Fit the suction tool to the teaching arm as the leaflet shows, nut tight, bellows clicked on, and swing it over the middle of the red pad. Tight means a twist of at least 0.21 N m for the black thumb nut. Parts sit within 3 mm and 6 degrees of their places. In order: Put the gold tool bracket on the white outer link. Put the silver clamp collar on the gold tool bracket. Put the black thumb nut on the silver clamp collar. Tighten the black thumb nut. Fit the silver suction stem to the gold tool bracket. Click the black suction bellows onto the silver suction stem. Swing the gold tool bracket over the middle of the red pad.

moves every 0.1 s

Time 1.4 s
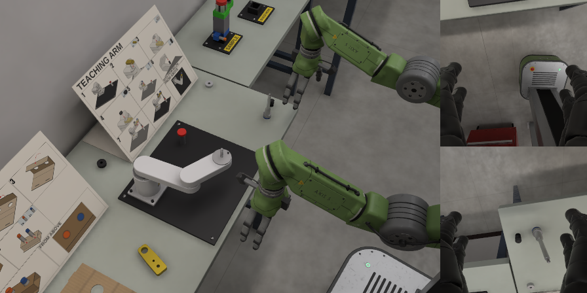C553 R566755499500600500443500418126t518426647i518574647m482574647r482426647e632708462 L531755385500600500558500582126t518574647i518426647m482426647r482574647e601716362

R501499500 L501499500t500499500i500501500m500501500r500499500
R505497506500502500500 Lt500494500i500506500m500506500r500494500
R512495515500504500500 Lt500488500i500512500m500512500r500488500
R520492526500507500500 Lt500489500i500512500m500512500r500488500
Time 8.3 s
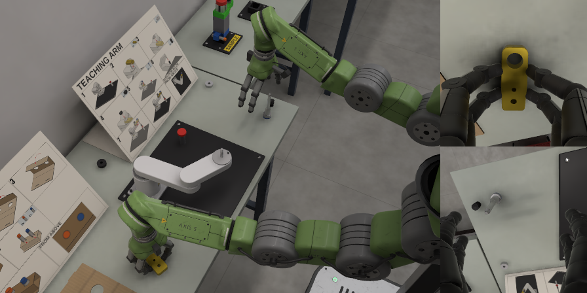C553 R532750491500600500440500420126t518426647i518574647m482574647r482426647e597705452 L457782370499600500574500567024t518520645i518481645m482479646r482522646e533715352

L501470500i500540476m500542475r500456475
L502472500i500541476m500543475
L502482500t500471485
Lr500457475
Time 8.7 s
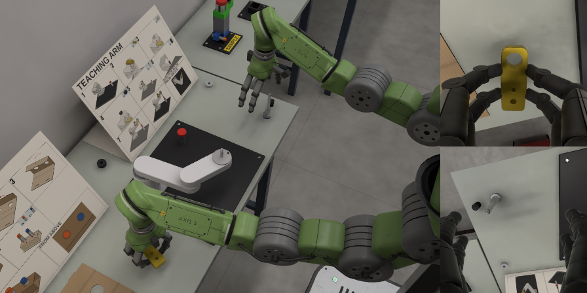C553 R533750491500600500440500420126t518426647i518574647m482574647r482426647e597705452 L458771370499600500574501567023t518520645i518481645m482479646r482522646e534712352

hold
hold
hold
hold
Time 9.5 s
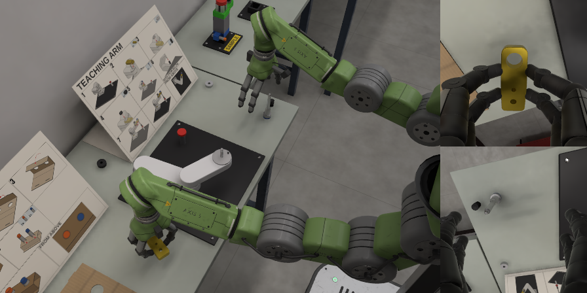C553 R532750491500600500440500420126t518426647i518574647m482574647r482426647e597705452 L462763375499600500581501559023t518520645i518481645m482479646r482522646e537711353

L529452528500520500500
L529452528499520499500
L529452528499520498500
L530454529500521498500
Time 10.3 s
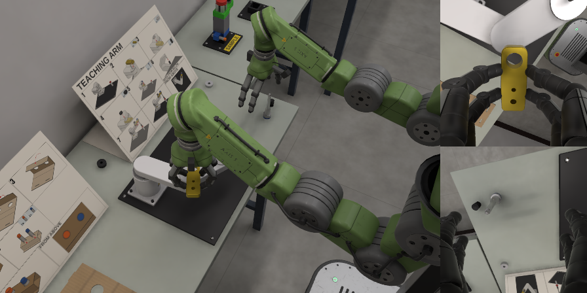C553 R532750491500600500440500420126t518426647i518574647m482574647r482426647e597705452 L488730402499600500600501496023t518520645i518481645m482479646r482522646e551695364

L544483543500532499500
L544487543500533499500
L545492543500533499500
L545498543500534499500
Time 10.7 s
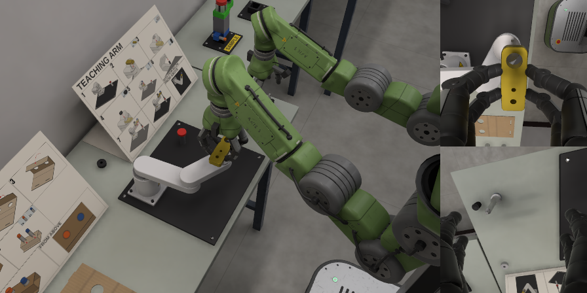C553 R533750492500600500440500420126t518426647i518574647m482574647r482426647e597705452 L506725420499600500587501451023t518520645i518481645m482479646r482522646e559691371

L544501542500533499500
L541503539500531499500
L531507529500523499500e509503515
L519510518500514500500e506504508
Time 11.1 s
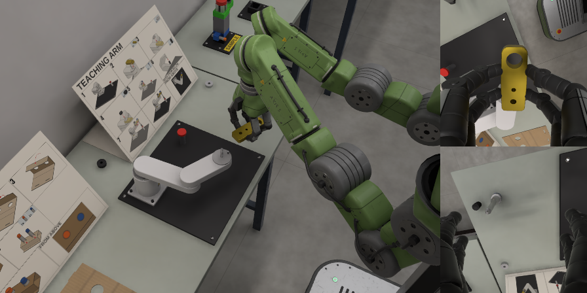C553 R533750492500600500440500420126t518426647i518574647m482574647r482426647e596705452 L522727437500600499559500419023t518520645i518481645m482479646r482522646e564692378

L509507507501506500500
L503502500501502500500
hold
hold
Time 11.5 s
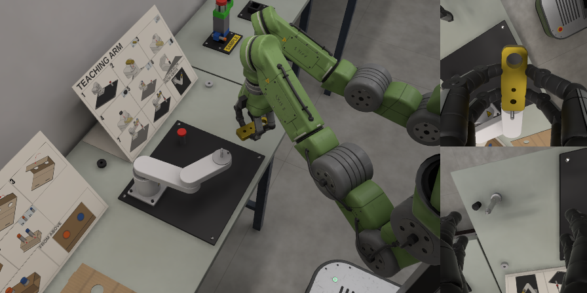C553 R533750492500600500440500420126t518426647i518574647m482574647r482426647e597705452 L524729439500600500554500416023t518520645i518481645m482479646r482522646e566692379

hold
hold
hold
L500499498
hold
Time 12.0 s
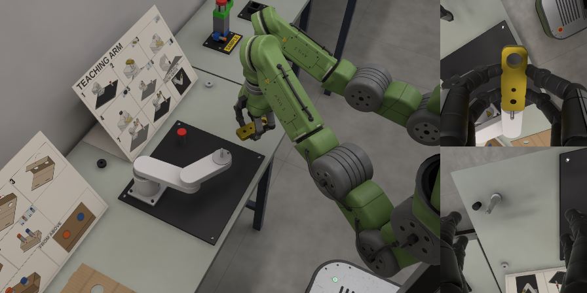C553 R533750492500600500440500420126t518426647i518574647m482574647r482426647e597705452 L524729439500600500554500416023t518520645i518481645m482479646r482522646e565693379

hold
hold
L492500493
L483502488
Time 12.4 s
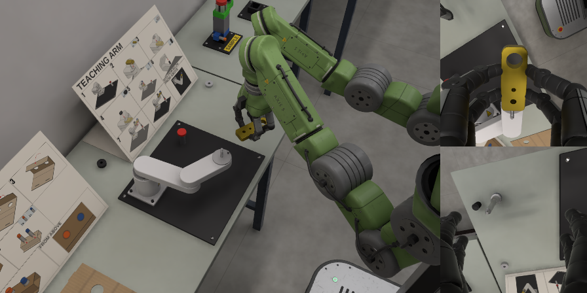C553 R533750492500600500440500420126t518426647i518574647m482574647r482426647e597705452 L523729438500600500554500416023t518520645i518481645m482479646r482522646e565693378

L475504483
L471505480e486500495
Re499500501 L474504482e488496494
L481503486
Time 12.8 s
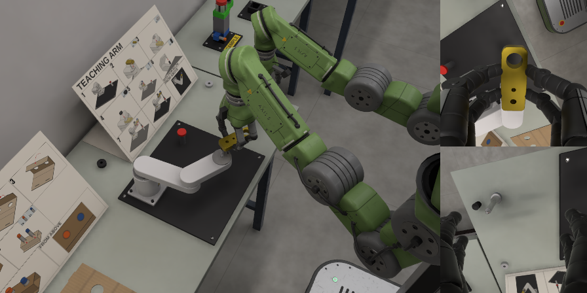C553 R532750492500600500440500420126t518426647i518574647m482574647r482426647e597705452 L512731431500600500554500416023t518520645i518481645m482479646r482522646e560693376

L491503492
L498503497
L501503499
L501503499
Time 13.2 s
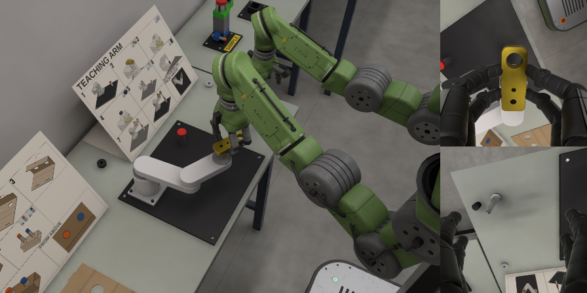C553 R533750492500600500440500420126t518426647i518574647m482574647r482426647e597705452 L509733429500600500554500416023t518520645i518481645m482479646r482522645e559694375

hold
L501503499
hold
hold
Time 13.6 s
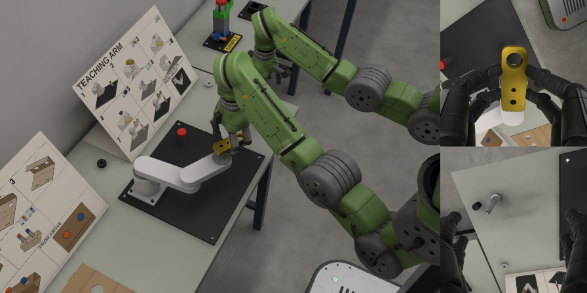C553 R533750491500600500440500420126t518426647i518574647m482574647r482426647e596705452 L509733429499600500554501416023t518520645i518481645m482479645r482522645e559694375

L505495501
L511489505
L523488513
L534492519
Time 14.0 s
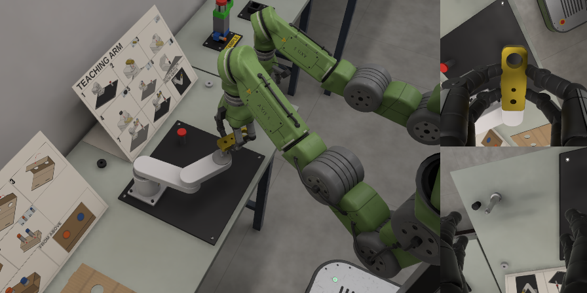C553 R532750492500600500440500420126t518426647i518574647m482574647r482426647e596705452 L513730432499600500554500416023t518520645i518481645m482479646r482522645e561691376

L534495518
L526497513
L513498506
hold
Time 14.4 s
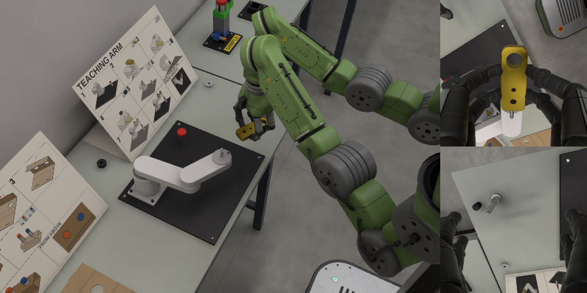C553 R533750492500600500440500420126t518426647i518574647m482574647r482426647e597705452 L524729439499600500554500416023t518520645i518481645m482479646r482522645e566690378

hold
hold
hold
Lr500457474
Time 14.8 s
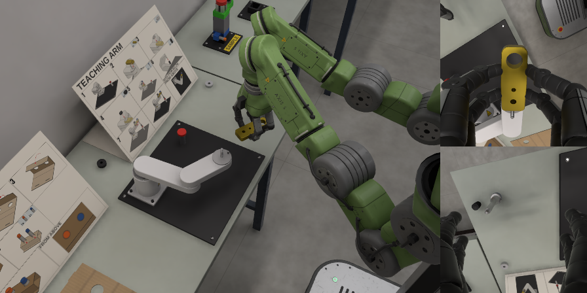C553 R532750492500600500440500420126t518426647i518574647m482574647r482426647e597705452 L523729439500600500554500416023t518520645i518481645m482479646r482522645e566690378

L502499499
L502499498
hold
hold
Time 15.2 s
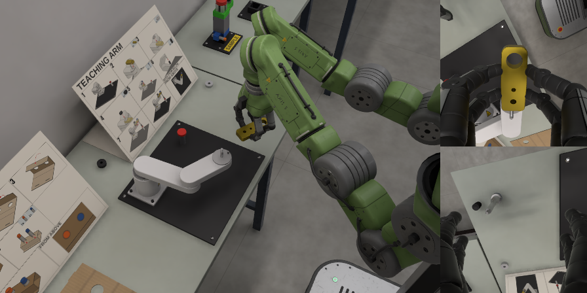C553 R533750492500600500440500420126t518426647i518574647m482574647r482426647e597705452 L524729438500600500554500416023t518520645i518481645m482479646r482522645e566690377

hold
L493500494
L484502489
L475504483
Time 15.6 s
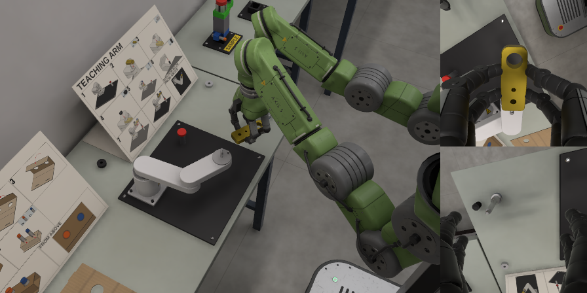C553 R533750492500600500440500420126t518426647i518574647m482574647r482426647e597705452 L520730436500600500554500416023t518520645i518481645m482479646r482522645e565690377

L470505481e484508496
L473504482e485507497
Re498500501 L481504487e489506499
L491502493
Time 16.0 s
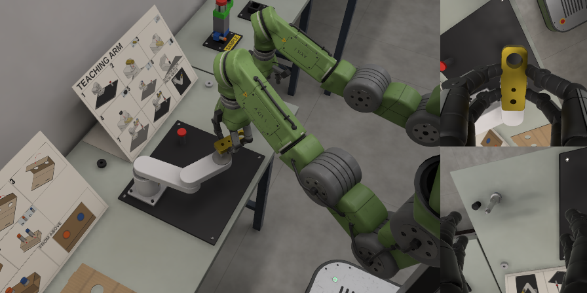C553 R532750492500600500440500420126t518426647i518574647m482574647r482426647e596706452 L509732430500600500554500416023t518520645i518481645m482479646r482522645e559692375

L499503497
L502503498
L501504499
hold
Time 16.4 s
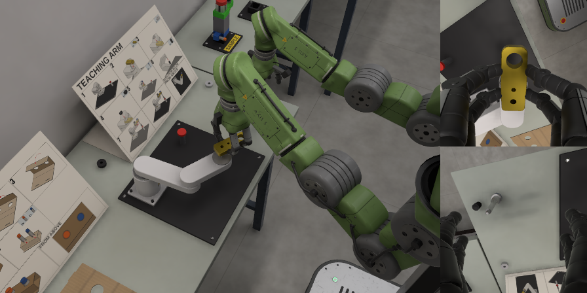C553 R533750492500600500440500420126t518426647i518574647m482574647r482426647e597705452 L509734430500600500554500416023t518520645i518481645m482479646r482522645e559694375

hold
hold
hold
L501505498
L501511498
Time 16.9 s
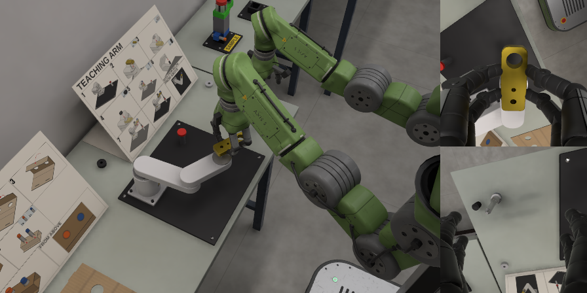C553 R533750492500600500440500420126t518426647i518574647m482574647r482426647e596705452 L509734430500600500554500416023t518520645i518481645m482479646r482522645e559695375

L501514499
L501513499e500505499
L501510499
L501507498
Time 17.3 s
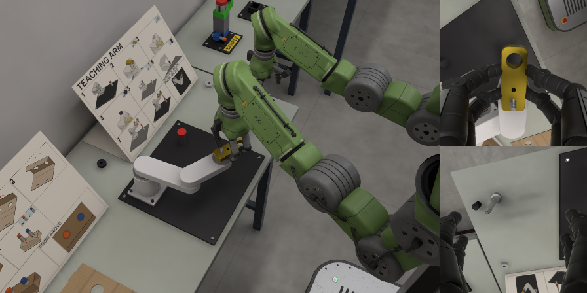C553 R532750492500600500440500420126t518426647i518574647m482574647r482426647e596705452 L509740430500600500554500416023t518520645i518481645m482479646r482522645e560697374

hold
hold
L500500499t500478490i500532485m500534483r500465483
Lt500492497i500512496m500513496r500487496
Lt500501500i500500501m500500501r500500501
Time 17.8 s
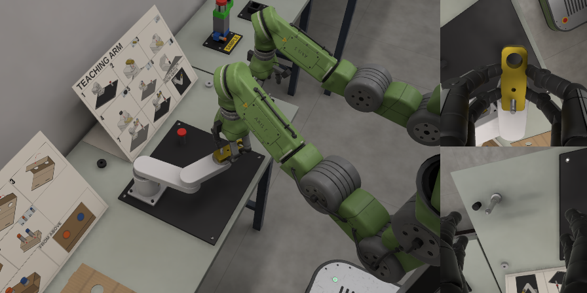C553 R533750492500600500440500420126t518426647i518574647m482574647r482426647e596705452 L509741430499600500554500416024t518520645i518480646m482478646r482522646e560698374

Lt500501500i500499500m500499500r500501500
Lt500501500i500499500m500499500r500501500
Lt500501499i500498499m500498499r500501499
L501501499t500505500i500494500m500495500r500505500
Lt500507500i500492500m500493500r500507500
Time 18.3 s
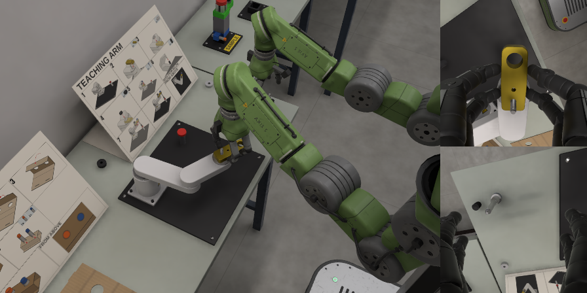C553 R533750492500600500440500420126t518426647i518574647m482574647r482426647e596705452 L509741430499600500554500416034t518525645i518475646m482475645r482525645e560698374

Lt500506501i500494501m500493501r500508501
Lt500503501r500507501
Lm500499501r500501501
hold
Lm500501500r500498500
hold
Lr500499500
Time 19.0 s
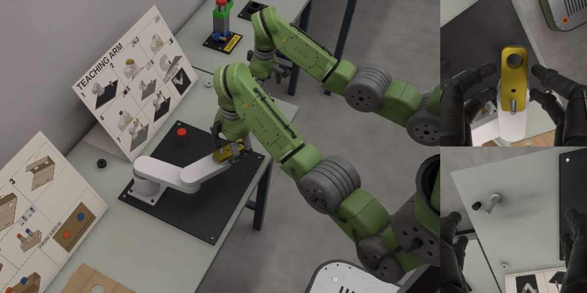C553 R533750492500600500440500420126t518426647i518574647m482574647r482426647e597705452 L509741430500600500554500416043t518530646i518470647m482470647r482530647e560698374

hold
hold
L500499499
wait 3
Rt500505500i500495500m500495500r500505500 L501486499
Rt500511500i500489500m500489500r500511500 L500472496
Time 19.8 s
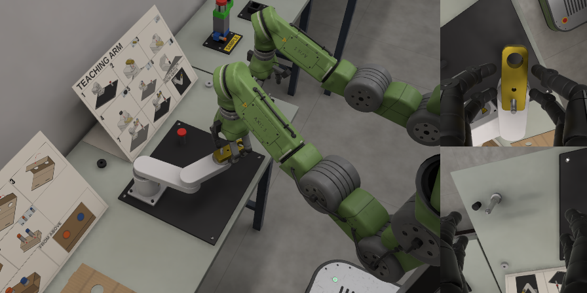C553 R533750492500600500440500420126t518427647i518572647m482572647r482428647e597705452 L509739430500600500554500416043t518530646i518470647m482470647r482530647e560697374

Rt500511500i500489500m500489500r500511500 L493464486500497500500
Rt500509499i500489499m500489499r500511499 L484465473500493499500e490479492
Rt500507500i500489500m500489500r500511500 L474473461500490499500e485487487
Rt500505500i500489500m500489500r500511500 L467483453500488500500e483494483
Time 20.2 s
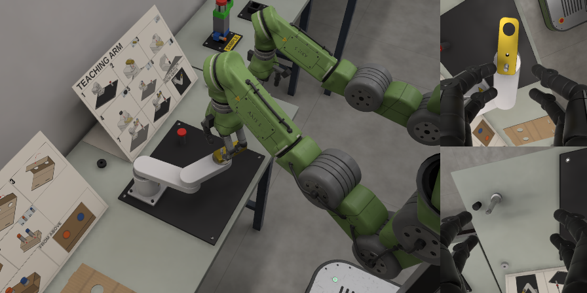C553 R533750492500600500440500420100t518441647i518557647m482557647r482443647e597705452 L503726420500600501561500421043t518529646i518470647m482470647r482530647e557689371

Rt500506500i500488500m500488500r500512500 L465489449499487500500e483495482
Rt500507500i500489500m500489500r500511500 L465489448499486500500
Rt500508500i500489500m500489500r500511500 L465488449499486500500
Rt500508500i500488500m500488500r500512500 L466488449499486500500
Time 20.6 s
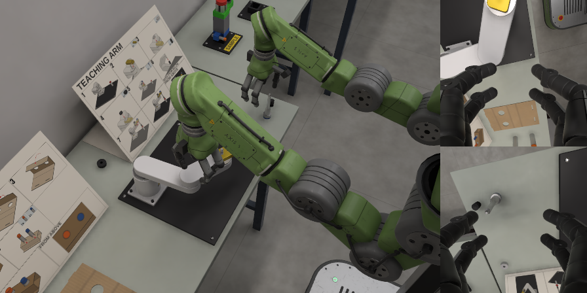C553 R532750491500600500440500420079t518449647i518544647m482544647r482456647e597705452 L488721399501600500576500434043t518529646i518470647m482470647r482530647e550685362

Rt500509500i500488500m500488500r500512500 L466488449500487501500
Rt500509500i500488500m500488500r500512500 L466488449500487501500
Rt500509500i500495500m500495500r500505500 L466489449499487501500e474493483
Rt500511500i500495500m500495500r500505500 L466488450499486500500
